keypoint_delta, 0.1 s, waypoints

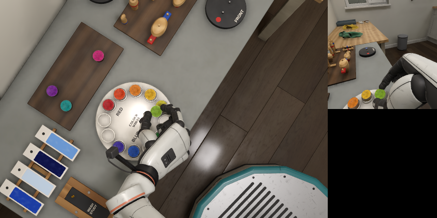R -26 1291 76, -23 79 57, 92 -2 40, 12, tips 21 44 176, 22 91 178, 10 64 89, -15 61 79, -31 60 73. Base. Camera 1357, 0 100 7, 100 0 0

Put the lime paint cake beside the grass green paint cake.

R517503480517502506497502496t500507499i500494499m500499501r500500500l501499502 B500500500
